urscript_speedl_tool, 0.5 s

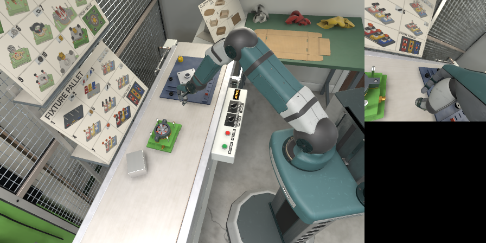R -115 943 846, -14 99 -8, -49 0 87, 6, tips 15 32 124, 16 62 125, 6 43 74. Base. Camera 1077, -10 79 60, 99 12 0

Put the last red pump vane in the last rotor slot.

speedl(in_tool([-0.151, 0.035, -0.016, -0.15, 0.30, 0.60]), a=5)
rq_move(240)
set_thumb([0.000, 0.000, 0.000])
set_index([0.000, 0.000, 0.000])
set_middle([0.000, 0.000, 0.000])
set_base([0.000, 0.000, 0.000])
